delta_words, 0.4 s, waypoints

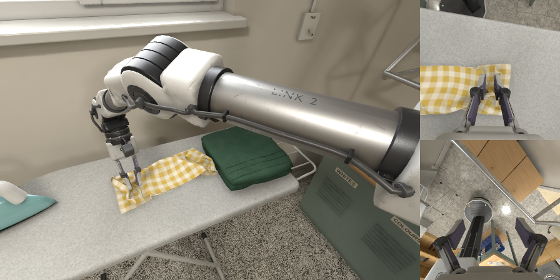R 895 130 397, 0 100 0, 94 0 -35, 96. L -199 518 416, 22 90 -37, -86 0 -52, 17. Camera 1461, 3 64 76, 100 -4 0

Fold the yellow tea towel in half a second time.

R down 1 away 2 L left 10 up 16 away 12 tipaway 1 ccw 8
